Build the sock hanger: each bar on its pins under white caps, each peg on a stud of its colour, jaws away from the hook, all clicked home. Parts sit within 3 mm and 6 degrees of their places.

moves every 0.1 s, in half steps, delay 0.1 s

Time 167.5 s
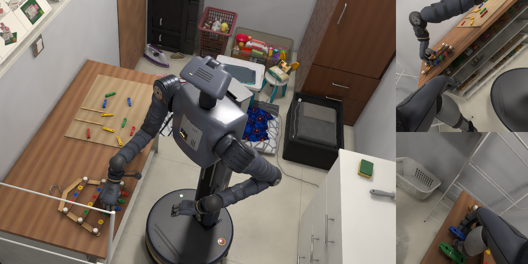C548 R449896480500600501476500403023t517522625i520561625m505560623r489546613l479539560e481867575 L533896476500600500594500466096t515512623i521394624m504394625r487393622l472396602e622847503

Rt497501500i501503500
Rt496501500i501503500m500503500r499504503
Ri501503500m500503500
Rt500501500i500503500m500503500
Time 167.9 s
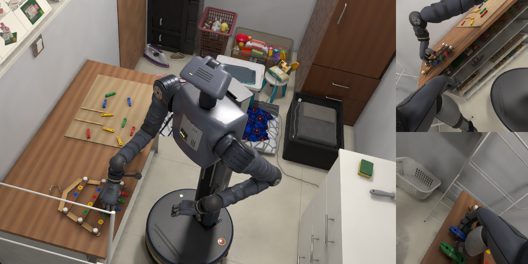C548 R449896480500600501476501403027t513523625i521565625m505564623r489546613l479539560e481867575 L533896476500600500594500466096t515512623i521394624m504394625r487393622l472396602e622847503

Rt501500500m500504500
Rm500503500
Rt501500500i500501500r500503502
hold
Rr500505505
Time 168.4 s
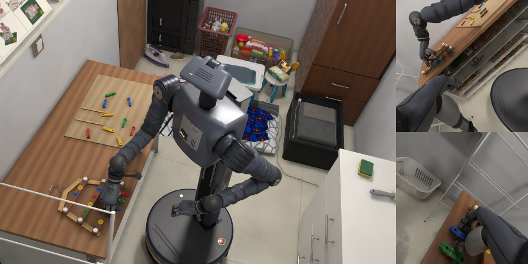C548 R449896480500600501476501403029t514523625i521567625m505567623r489546612l479539560e481867575 L533896476500600500594500466096t515512623i521394624m504394625r487393622l472396602e622847503

R500500500r499505506
R498492499500500500500m499500500
R499484497r498507506
R498476499
